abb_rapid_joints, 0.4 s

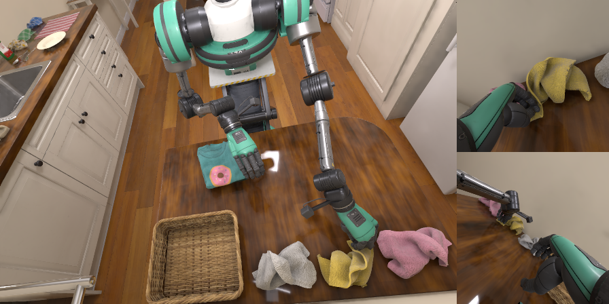R joints 16 7 -32 124 -5 -70 16, 492 -2 920, 36 12 -92, 87 31 38, 57, tips 15 11 125, 21 82 125, 4 83 125, -12 84 121, -28 85 109. L joints 53 7 -23 48 -16 -56 53, 727 247 796, 18 10 -98, -85 -49 -21, 0, tips 15 -56 118, 23 -51 124, 4 -53 124, -13 -52 122, -28 -53 109. Torso joints 252. Base. Camera 853 16 1556, -56 -13 -82, 7 98 -20
T_ROB_R: MoveAbsJ [15.7,7.2,-31.7,123.8,-4.5,-70.1,16.2], vmax, fine, tool0;
T_ROB_R: g_MoveTo 56.8;
T_ROB_R: Set_thumb [15.0,10.9,124.6];
T_ROB_R: Set_index [20.7,82.3,125.2];
T_ROB_R: Set_middle [4.1,82.9,125.3];
T_ROB_R: Set_ring [-12.0,83.6,121.5];
T_ROB_R: Set_little [-27.5,85.2,109.2];
T_ROB_L: MoveAbsJ [53.1,6.9,-22.6,47.8,-16.2,-56.3,52.8], vmax, fine, tool0;
T_ROB_L: g_MoveTo 0.0;
T_ROB_L: Set_thumb [14.7,-56.4,117.6];
T_ROB_L: Set_index [23.3,-51.4,123.6];
T_ROB_L: Set_middle [3.8,-52.8,123.5];
T_ROB_L: Set_ring [-12.8,-51.5,121.9];
T_ROB_L: Set_little [-27.7,-53.0,109.5];
Set_torso [251.6];
Set_base [0.0,0.0,0.0];

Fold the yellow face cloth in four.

T_ROB_R: g_MoveTo 57.2;
T_ROB_R: Set_thumb [15.1,10.5,124.6];
T_ROB_R: Set_index [20.7,82.5,125.2];
T_ROB_R: Set_middle [4.1,83.1,125.3];
T_ROB_R: Set_ring [-12.0,84.1,121.5];
T_ROB_R: Set_little [-27.4,86.1,109.1];
T_ROB_L: MoveAbsJ [55.4,6.5,-21.1,45.8,-12.5,-58.6,49.0], vmax, fine, tool0;
T_ROB_L: g_MoveTo 8.8;
T_ROB_L: Set_thumb [15.2,-36.4,124.4];
T_ROB_L: Set_index [20.4,-59.9,126.5];
T_ROB_L: Set_middle [4.1,-59.3,126.1];
T_ROB_L: Set_ring [-11.7,-60.5,121.2];
T_ROB_L: Set_little [-27.2,-58.6,109.4];
